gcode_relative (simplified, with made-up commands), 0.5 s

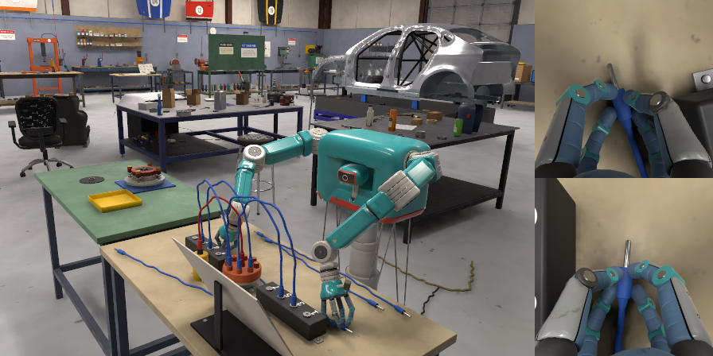R 532 -287 18, 1 -52 -85, -70 60 -38, 16, tips 0 -11 124, 15 0 124, 0 18 122, -18 0 123. L 533 376 18, 12 51 -85, 82 43 38, 14, tips 0 8 124, 18 0 123, 0 -19 122, -20 0 122. Base. Camera 1433 1184 803, -58 -76 -28, -80 60 2

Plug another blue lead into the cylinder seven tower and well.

T1 G91 G1 X0.0 Y0.0 Z0.0 A0.0 B0.0 C0.0 S0.0
T1 M100 (thumb) 0.0 21.8 -18.4
T1 M100 (index) -31.0 0.0 -30.6
T1 M100 (middle) 0.0 -31.0 -25.6
T1 M100 (ring) 30.8 0.0 -25.8
T2 G91 G1 X0.0 Y0.0 Z0.0 A0.0 B0.0 C0.0 S0.0
T2 M100 (thumb) 0.0 -25.2 -22.3
T2 M100 (index) -36.9 0.0 -29.4
T2 M100 (middle) 0.0 38.5 -29.7
T2 M100 (ring) 38.1 0.0 -28.4
